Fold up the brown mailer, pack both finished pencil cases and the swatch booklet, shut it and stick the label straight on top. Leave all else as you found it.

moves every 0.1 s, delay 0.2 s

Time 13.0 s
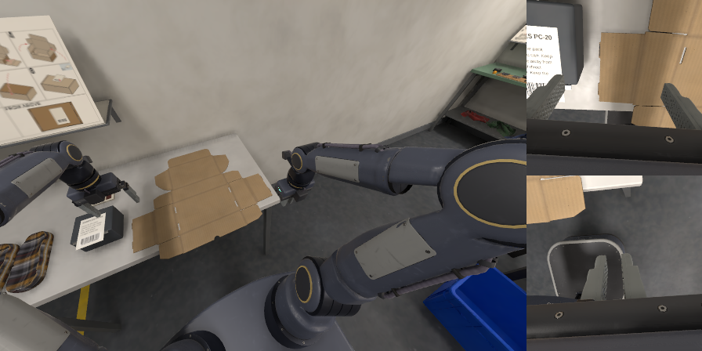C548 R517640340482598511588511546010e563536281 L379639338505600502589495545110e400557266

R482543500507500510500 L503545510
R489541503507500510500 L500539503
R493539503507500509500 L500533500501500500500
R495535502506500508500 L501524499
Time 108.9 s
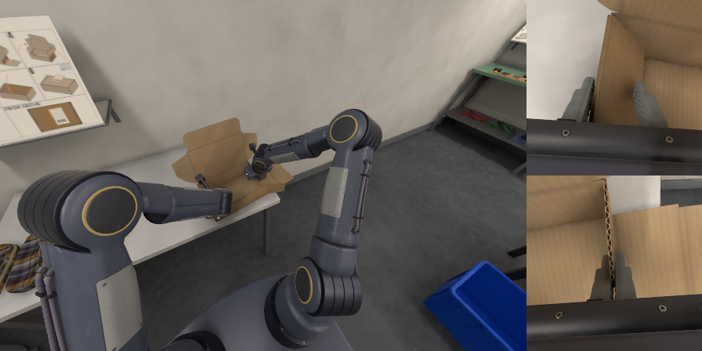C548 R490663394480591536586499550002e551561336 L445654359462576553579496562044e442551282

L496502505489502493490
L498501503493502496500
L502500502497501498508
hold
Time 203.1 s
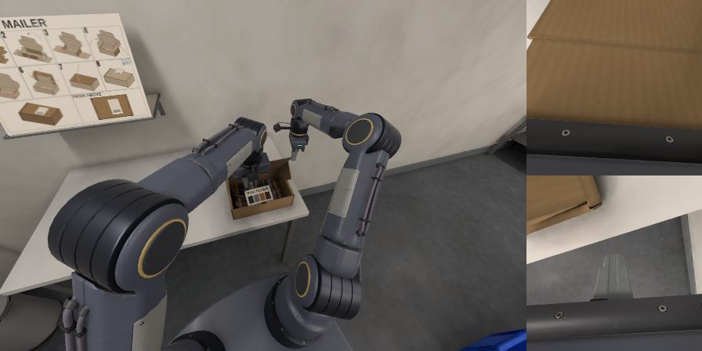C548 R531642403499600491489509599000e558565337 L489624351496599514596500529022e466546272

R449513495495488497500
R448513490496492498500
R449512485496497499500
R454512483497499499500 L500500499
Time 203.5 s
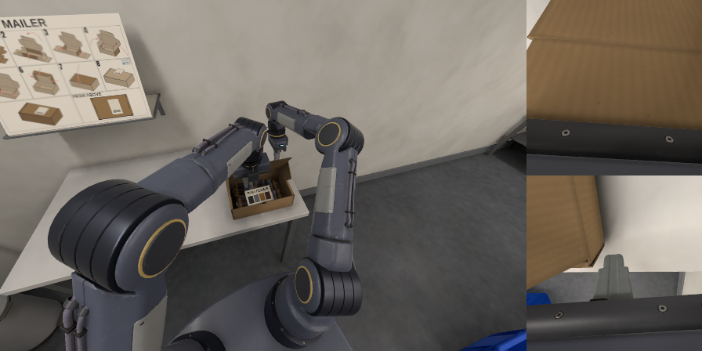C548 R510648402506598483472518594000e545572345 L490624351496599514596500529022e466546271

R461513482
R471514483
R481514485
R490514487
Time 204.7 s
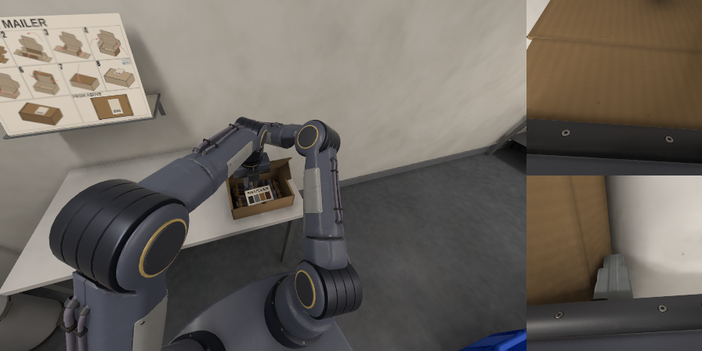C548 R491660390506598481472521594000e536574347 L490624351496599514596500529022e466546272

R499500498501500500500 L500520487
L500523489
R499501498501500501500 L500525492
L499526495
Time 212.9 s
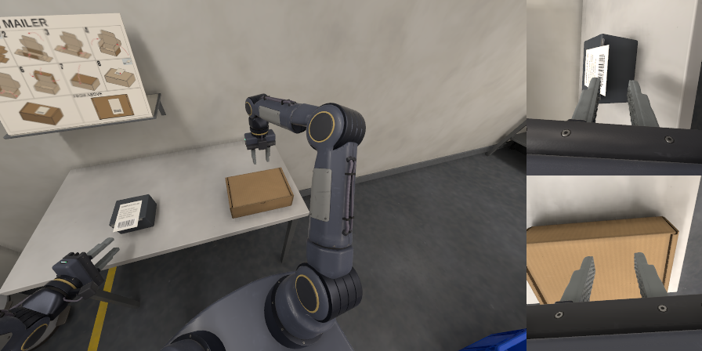C548 R498633390503599490596499527044e538555332 L382645307509540591512591459030e397548236

L497503518
L497504524e496506518
L498503525500500501496
L500500522
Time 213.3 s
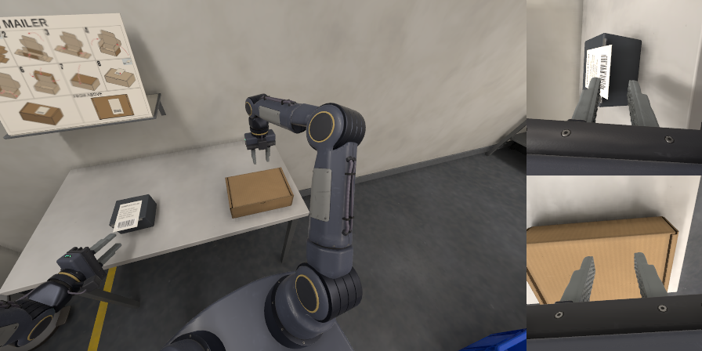C548 R498633390503599490596499527044e538555332 L381646312509540591512591460030e396549238

R501499499 L501498518500500500494
L501497515
L502496514
L502497508
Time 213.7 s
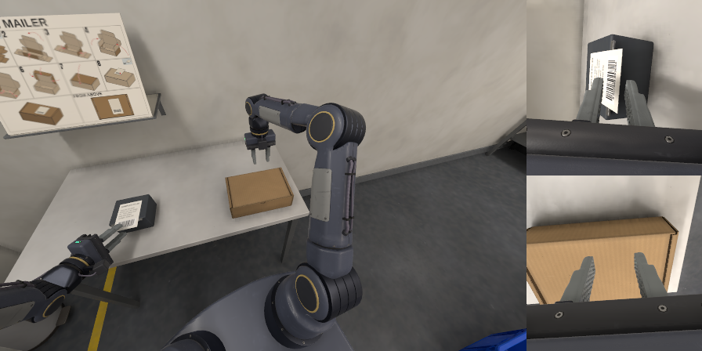C548 R498633390503599490596499527044e538555332 L381646322510540591512591459024e396551245

hold
hold
L500500499500500500494
hold
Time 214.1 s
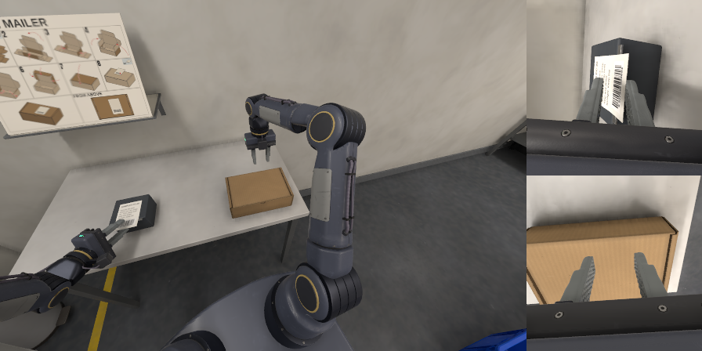C548 R498633390503599490596499527044e538555332 L381645324509540591512591459024e396551245

hold
L501499500500500500494
hold
L501499499500500500496
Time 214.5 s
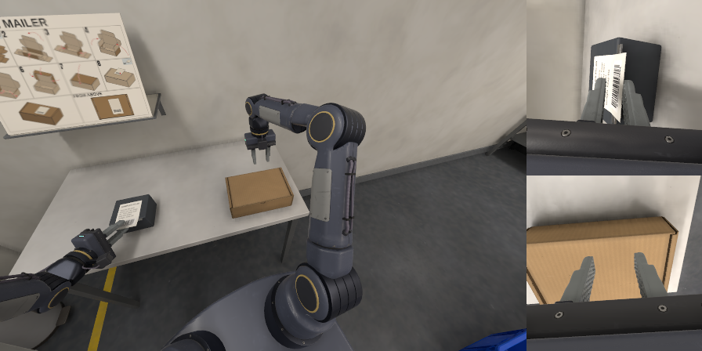C548 R498633390503599490596499527044e538555332 L381646324510540591512590459012e396551245

L500499499
L500499499500500501497
hold
L501500499500500500500
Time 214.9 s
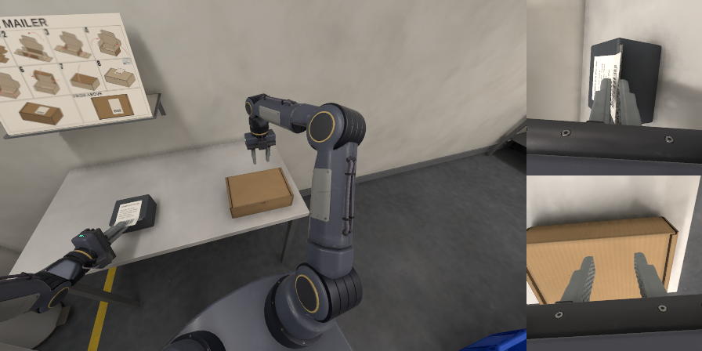C548 R498633390503599490596499527044e538555332 L381645324510540591512590459001e396551245

hold
hold
hold
hold
hold
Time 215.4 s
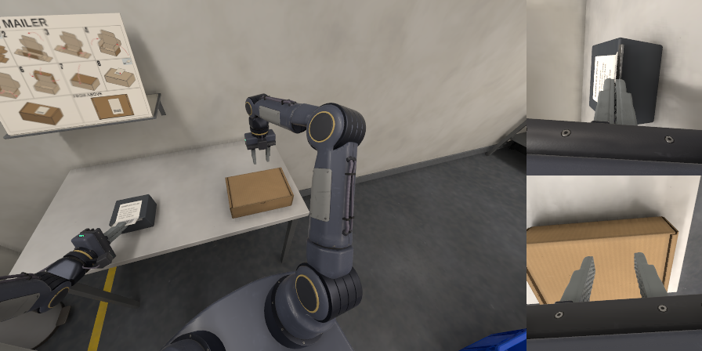C548 R498633390503599490596499527044e538555332 L381645324509540591512591460000e396551245

hold
hold
hold
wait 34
L502495496
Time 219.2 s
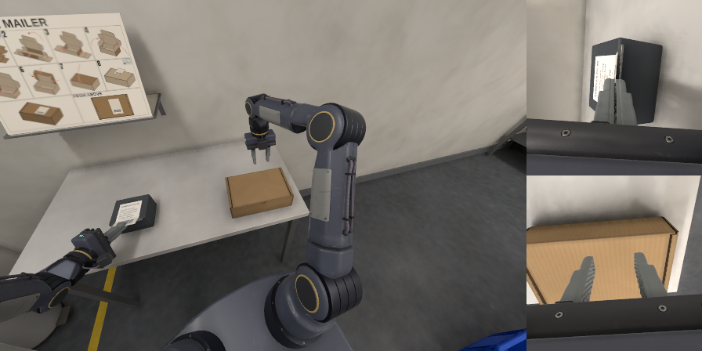C548 R498633390503599490596499527044e538555332 L381645324509540591512591460000e396551245

L503490492
L504486488
L503483487
L504480485
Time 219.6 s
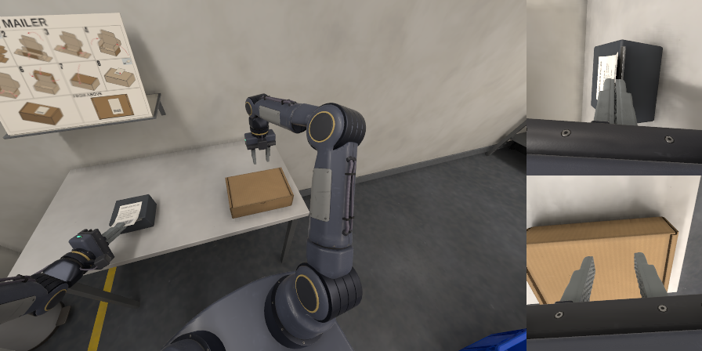C548 R498633390503599490596499527044e538555332 L382642322509540591512591459000e398548242

L506477482
L506478482
L507480485
L514483496
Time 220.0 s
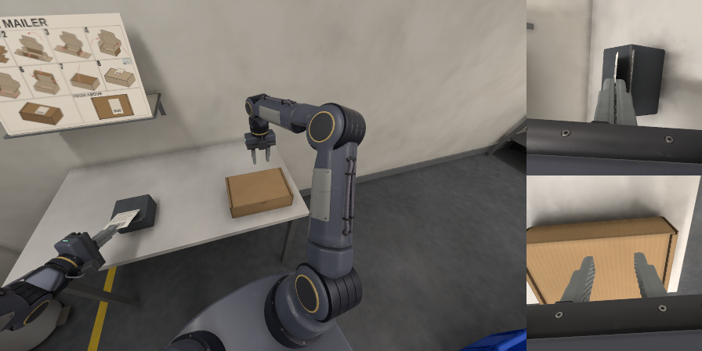C548 R498633390503599490596499527044e538555332 L384634315509540591512591459000e405543233

L524485509
L536487519500501500500
L545489523
L549491525
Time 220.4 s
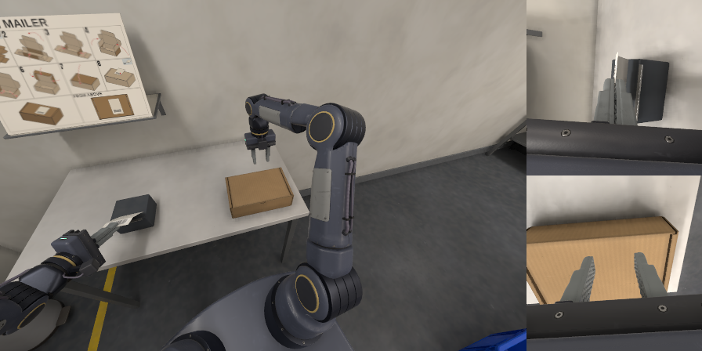C548 R498633390504599490596499527044e538555332 L393628318510540591512591459000e411539227

L551493525
L550495525
L552496525
L550497524
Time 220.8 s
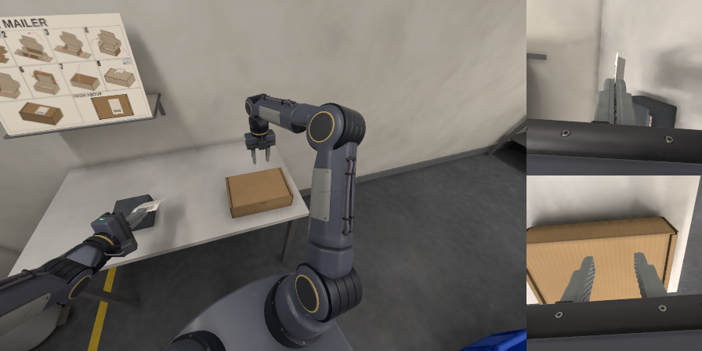C548 R498633390504599490596499527044e538555332 L413625329510540591511591459000e414538229

L550498523500501500500
L550498522
L548499521
L547499520
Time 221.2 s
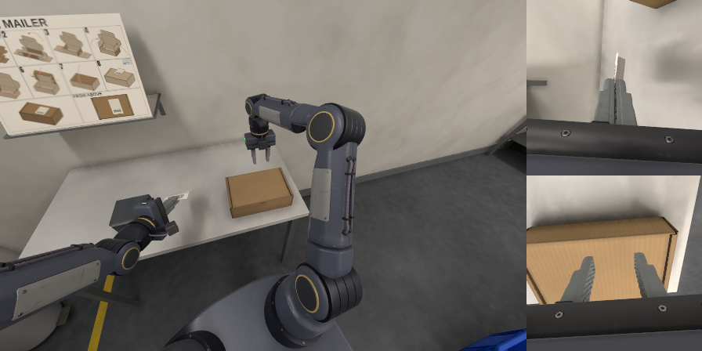C548 R498633390503599490596499527044e538555332 L434624339511540591511590459000e418537240

L547500520
L548500520
L546501519
L547501519
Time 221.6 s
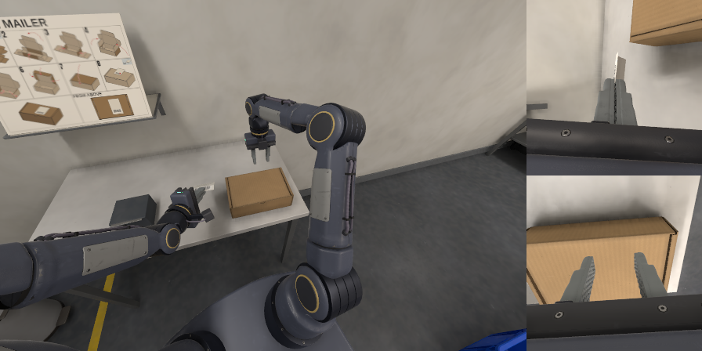C548 R498633390503599490596499527044e538555332 L454624348511540591511590459000e428537252

L546501518
L548502518
L548503518
R500499499 L547504517
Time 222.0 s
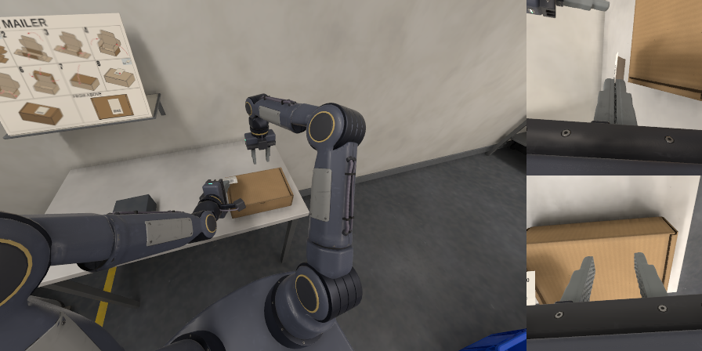C548 R498633390503599490596499527044e538555332 L473625356511540591511590459000e444539262

L544504516
L538504513500501500500
L529504509
L515502504
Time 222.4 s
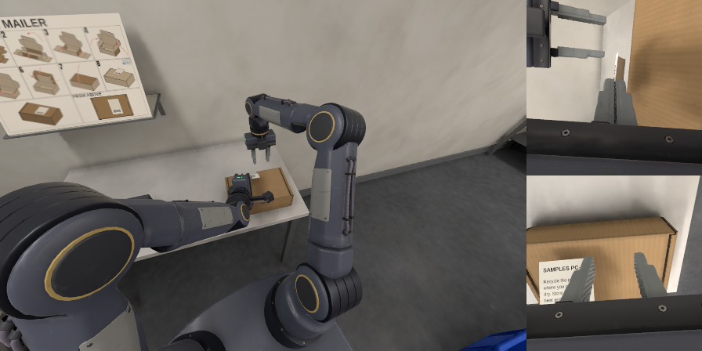C548 R498633390503599490596499527044e538555332 L492627363511540591511590458000e459543268

hold
hold
hold
L507502501
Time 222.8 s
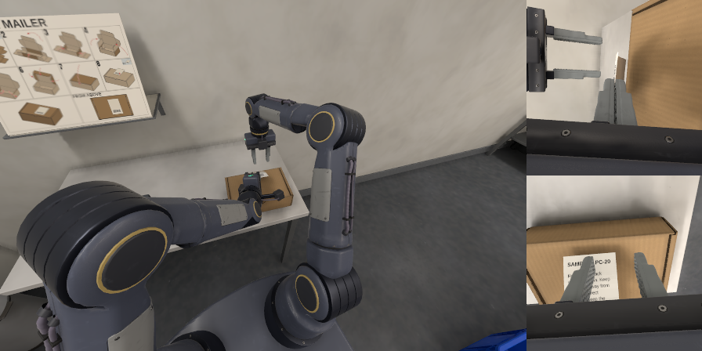C548 R498633390503599490596499527044e538555332 L496628365511540591511590458000e463544269

L514505503e508507508
L514510501e509509511
L509514498e507509511
L505515493501501500500e507508509
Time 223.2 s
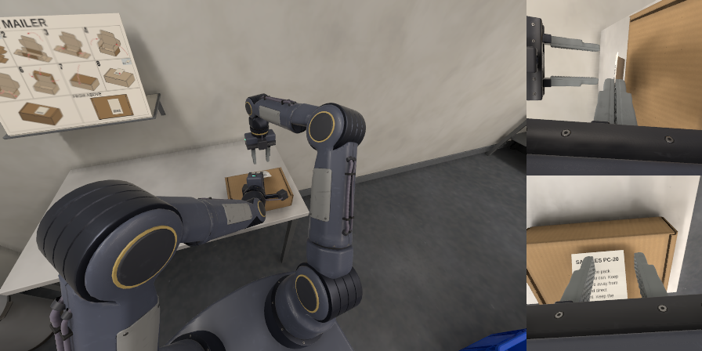C548 R498633390503599490596499527044e538555332 L500631366511540591510590459000e465546271

R499500498 L503516490e506507508
R498506493 L502516490e505507508
R497513487501501500500 L502517492e505508509
R497519484 L501516494
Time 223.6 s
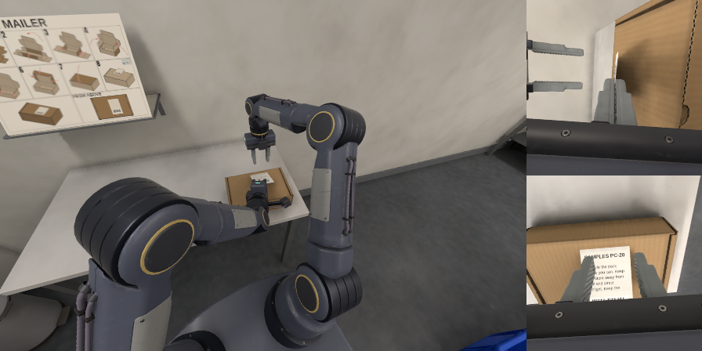C548 R498634389503599490596499527044e538555332 L501637363512540591510591459000e468549275

R497520485502501501500 L500514495
R498520488 L500508497
R498518491
R499516493501500500500
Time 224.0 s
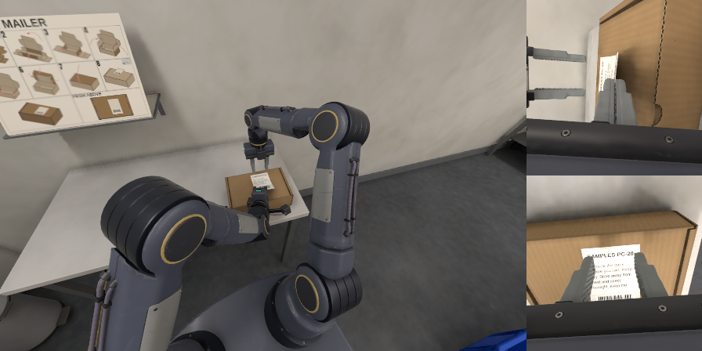C548 R497642383502600492597500525044e539554330 L502643361512540591510591459000e470552278

R499515494
R500509496501500500500
hold
hold
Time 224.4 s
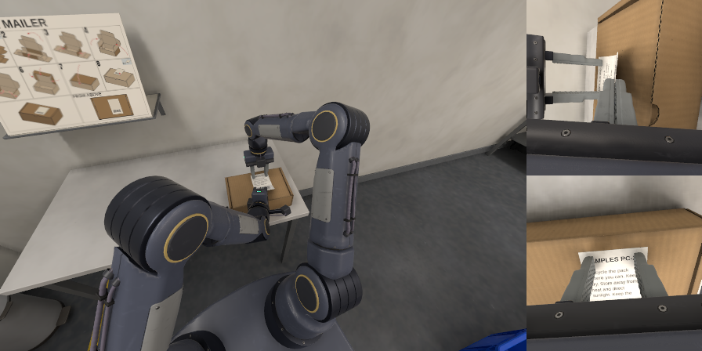C548 R496647382502600493597500525044e539554331 L502643362512540591510591459000e470552278

hold
L500499499500500500516
hold
hold
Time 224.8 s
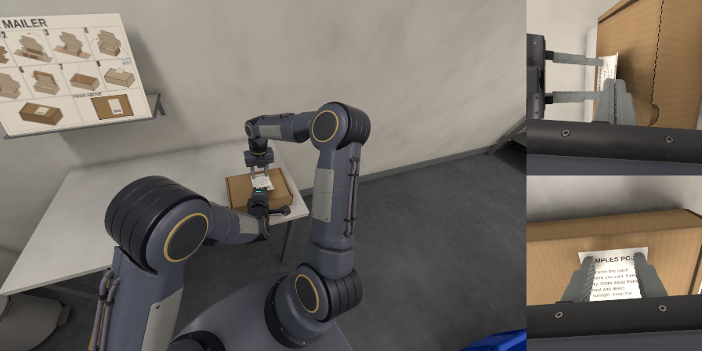C548 R496647382502600494597500525044e539554331 L502643362512540591510591459000e470552278

hold
L499499499
hold
L500498496
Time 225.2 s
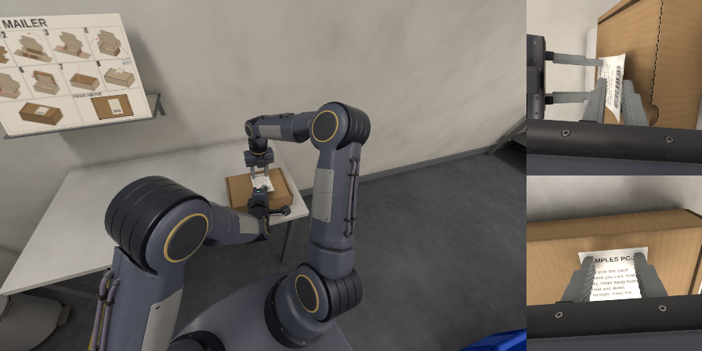C548 R496647382502600494597500525044e539554331 L502643362512540591510591459016e470552278

L502496490
L503494485
L504494483
L505497481
